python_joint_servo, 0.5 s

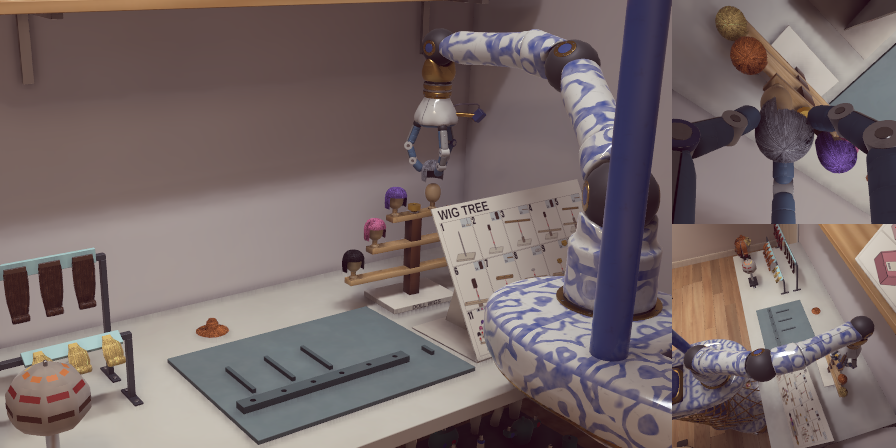R joints 40 60 64 57 -51 87 -91, 638 -138 298, 1 1 -100, -18 98 0, 41, tips 0 -29 146, 25 15 147, -25 14 147. Torso joints 589. Base. Camera -735 1090 747, 78 -55 -30, -58 -82 1
arm.servo_j([0.691, 1.046, 1.115, 1.003, -0.888, 1.511, -1.583])
arm.gripper.move(0.041)
arm.move_thumb(0.000, -0.029, 0.146)
arm.move_index(0.025, 0.015, 0.147)
arm.move_middle(-0.025, 0.014, 0.147)
torso.move(0.589)
base.move(0.000, 0.000, 0.000)

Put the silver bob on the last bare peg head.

arm.servo_j([0.680, 1.057, 1.106, 0.974, -0.899, 1.513, -1.617])
arm.gripper.move(0.027)
arm.move_thumb(0.000, -0.024, 0.145)
arm.move_index(0.019, 0.011, 0.145)
arm.move_middle(-0.018, 0.011, 0.145)
